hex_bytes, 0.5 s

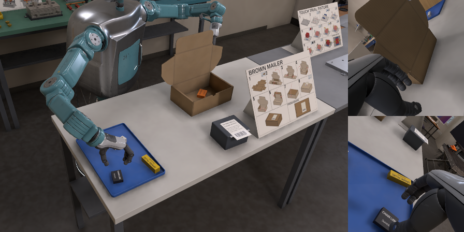R -156 821 812, 0 100 1, 95 -1 30, 49, tips 15 15 124, 21 79 125, 4 79 125. L 243 756 1623, -2 99 -17, 9 17 98, 36, tips 15 -21 125, 21 -72 126, 4 -72 125. Base. Camera 905, 4 60 80, 100 -6 0

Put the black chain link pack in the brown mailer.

7EE7E08258008008007D28008008008008008008008008008008008008008008009FA800800800800800800800800800800800800
